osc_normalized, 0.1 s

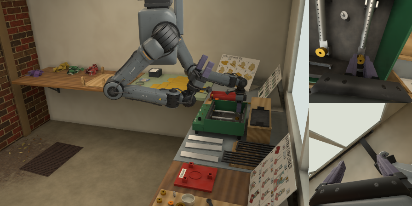R 233 -201 598, 45 2 89, -19 98 7, 94. L 517 383 89, 0 0 -100, 27 96 0, 22. Base. Camera 109 -1526 932, -9 92 -38, 100 8 -5

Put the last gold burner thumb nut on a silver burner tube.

[0.000, 0.000, 0.000, 0.000, 0.000, 0.000, -1.00, 0.001, 0.000, -0.011, 0.000, 0.000, 0.000, 0.72, 0.000, 0.000, 0.000]
